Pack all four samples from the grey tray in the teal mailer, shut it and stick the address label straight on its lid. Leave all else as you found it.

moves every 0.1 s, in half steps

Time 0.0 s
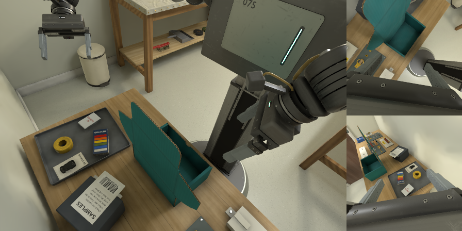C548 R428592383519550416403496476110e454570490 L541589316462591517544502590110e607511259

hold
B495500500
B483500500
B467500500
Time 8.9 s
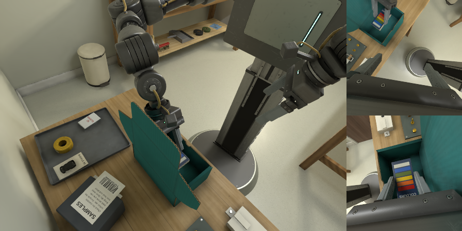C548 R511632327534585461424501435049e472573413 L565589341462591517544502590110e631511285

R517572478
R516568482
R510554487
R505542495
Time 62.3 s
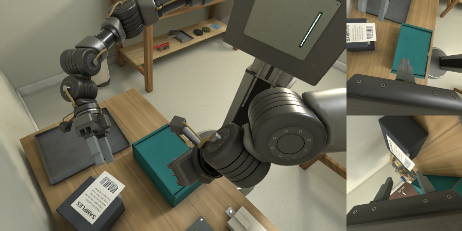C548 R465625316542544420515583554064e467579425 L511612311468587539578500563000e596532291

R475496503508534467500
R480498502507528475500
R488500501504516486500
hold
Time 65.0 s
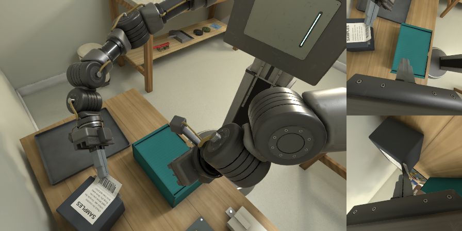C548 R465631308536541417536576554000e472585420 L511612311468587539578500563000e596532291

R500500498
hold
hold
hold
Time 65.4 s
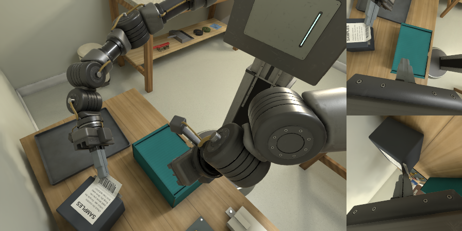C548 R465631308536541417536576554000e472585420 L511612311468587539578500563000e596532291

R498480496
R495458491
R493436489
R497430492
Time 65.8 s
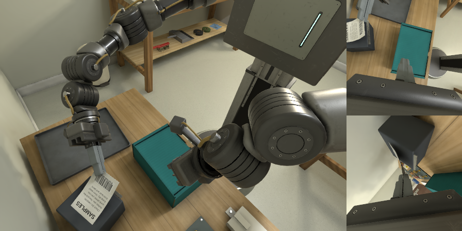C548 R464622307536541416536576553000e471582420 L511612311468587539578500563000e596532291

R508426499500502500500
R527436511500506500500
R557456529500510500500
R581480546500514500500
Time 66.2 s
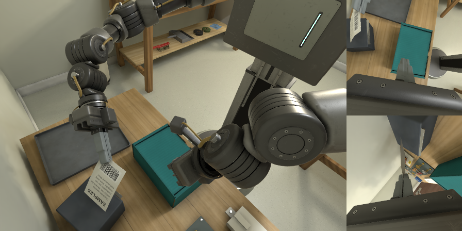C548 R472611310532542415539576552000e467581428 L511612311468587539578500563000e596533291

R594492556500518500500
R598494556498518500500
R600494556498518500500e505538559
R598496554498516500500e507530545
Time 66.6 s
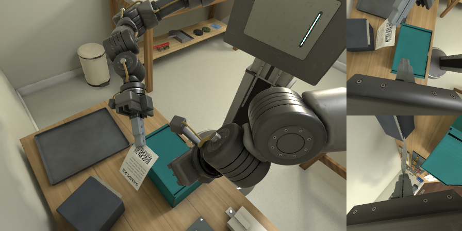C548 R491610322520542411545577546000e467591443 L511612311468587539578500563000e596532291

R594496554500516500500
R585498548500514500500
R568498538500510500500
R545498526500508500500
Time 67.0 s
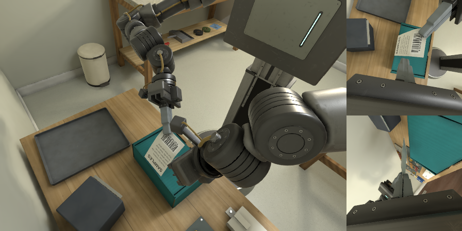C548 R507609331511541410549577541000e469596448 L511612311468587539578500563000e596532291

R523498513
R508500503
hold
hold
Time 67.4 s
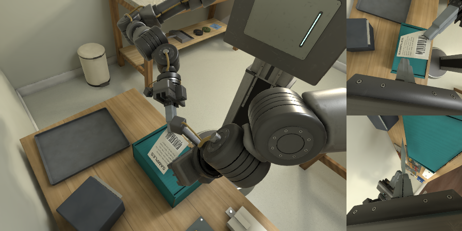C548 R509610331510542410550577541000e469597448 L511612311468587539578500563000e596532291

hold
R502516502
R505532505 L500502502
R511542509 L496512516
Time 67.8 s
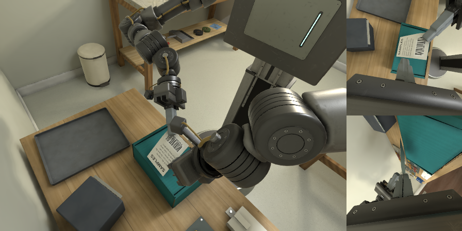C548 R509614332510542410550577541000e471600449 L511612311468587539578500563000e595532291

R516540514 L490526533
R520540517 L486544553
R520542517 L480554564
R516542514 L482554562
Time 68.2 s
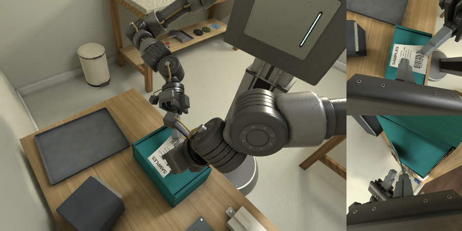C548 R513622335510542410550577541000e475606453 L508621322468587539578500563000e591538293

R511542509 L486546551
R507538507 L492536531
R504530502 L498528516
R502518502 L501526506
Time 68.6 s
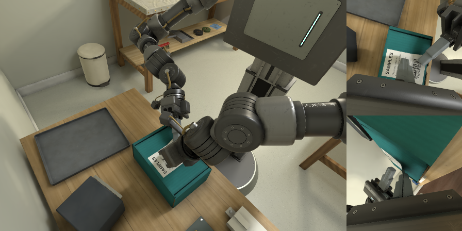C548 R514629336510542410550577541000e478611456 L507629328468587539578500563000e588543295

L502526502
R500500500 L502522500
L502516500
L502510502
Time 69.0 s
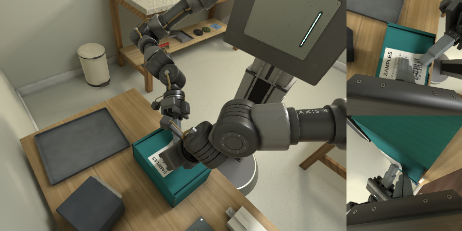C548 R514629336510542410550577541000e479612457 L507632328468587539578500563000e587546295

hold
hold
R500498500500500500513
hold
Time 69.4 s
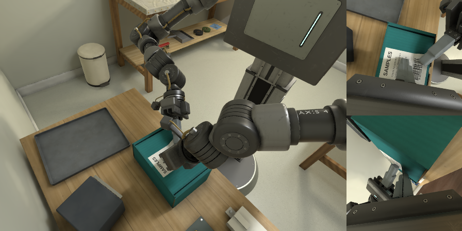C548 R514629336510542410550576541001e479612457 L507632328468586539578501563000e587546295

hold
hold
R501496510
R499488526
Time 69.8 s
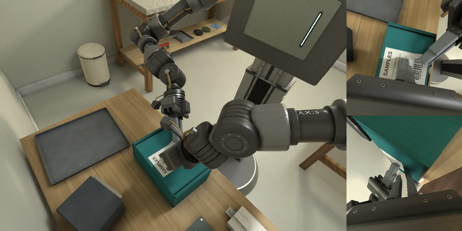C548 R514629337510542410550577541013e479612457 L507633328468586539578500563000e587547295

R495480542
R494472552
R491462555500500500515 L502498502
R491448557 L505488505
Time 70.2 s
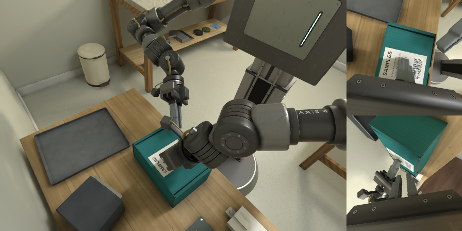C548 R513622348510542410550577541014e475607465 L507632329468587539578500563000e587546295

R491438555500500500530e463438538 L516482514
R496432554e460430535 L535486528
R496438548500500500516 L542498533
R498454536 L535506526
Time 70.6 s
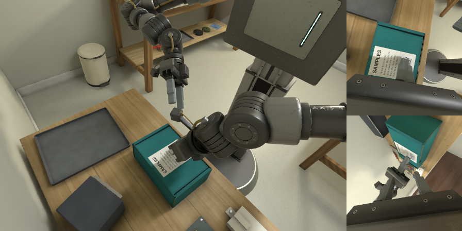C548 R512609358510541410550577540050e468594473 L514631334468587538578501563000e591545293

R498472520 L520512515
L507516507e500504500
L502516502
R500500500
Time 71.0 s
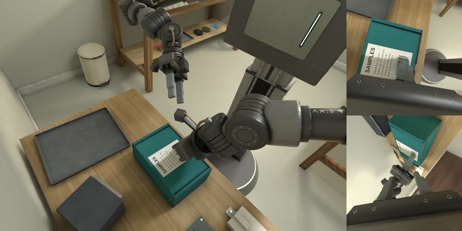C548 R512607360510542410550577541050e466590474 L515633335468586539578500563000e592545292

L500498500
L498486498
L485482488
L469486474
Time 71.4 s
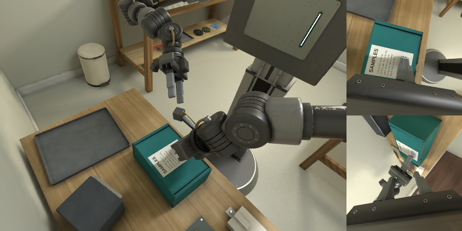C548 R512607360510542410550577541050e466590474 L513631334468587539578500563000e592544292

L452496462
L443498453
L445502455
L456502465500498500500
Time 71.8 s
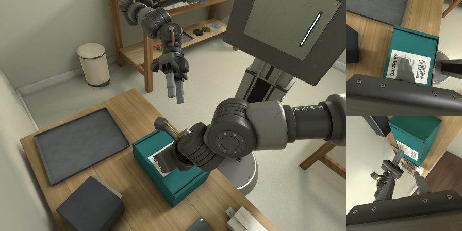C548 R511607360510542410550577541050e466590474 L503631325469587539578500563000e585545297

L473508477
L489512489
L498514498
hold
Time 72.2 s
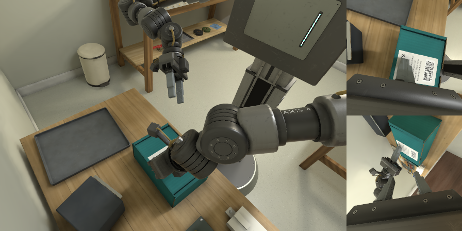C548 R512607360510541410550577541050e466590474 L500632323468587539577500563000e582547299

L500504500
hold
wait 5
L500484500
L504464497500500500512
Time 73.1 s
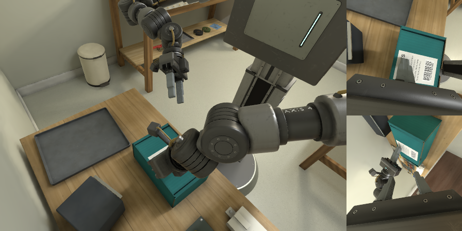C548 R511607360510542410550577541050e466590474 L500630323468587539577500564000e582547299

R500500500 L522448483500498500500
L546444467502494500529
R502500500 L564442451502492502500
L573444444504492502519
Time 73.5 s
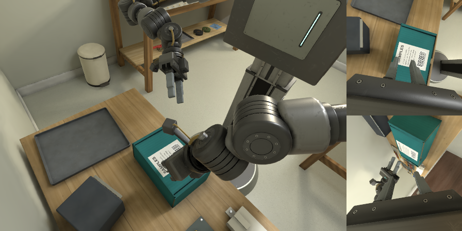C548 R511607360510541410550577541050e466590474 L510619316466586538574500567036e592539292

L573448444504492502500
L566454450502492502507
L551464462502494500500
L535474474502496500500
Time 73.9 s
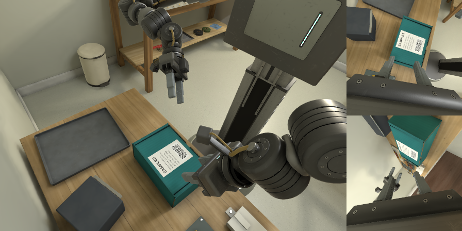C548 R512607360510541410550577541050e466590474 L522611306463585538571500571050e609533284

L518486488
hold
hold
R500500500
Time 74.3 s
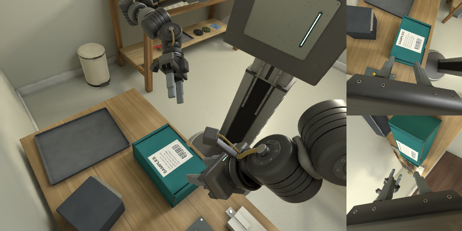C548 R511607360510542410550577541050e466590474 L523609305462585538571500571050e611532283

hold
hold
hold
hold
